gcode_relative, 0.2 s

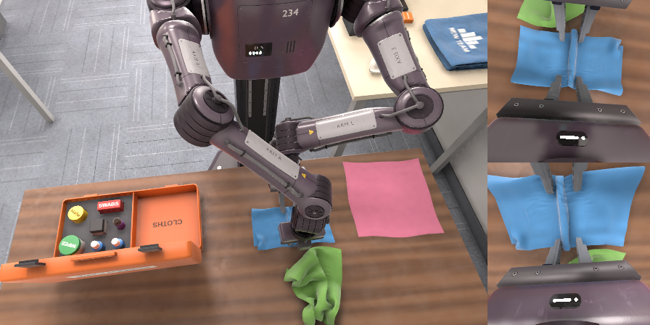R 506 30 18, -5 0 -100, -2 100 0, 28. L 406 29 20, 57 1 -82, 1 -100 0, 28. Base. Camera 770 -135 939, -50 5 -86, 12 99 -2

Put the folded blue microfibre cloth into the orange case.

T1 G91 G1 X0.0 Y0.2 Z-2.6
T2 G91 G1 X-0.1 Y0.1 Z-0.6
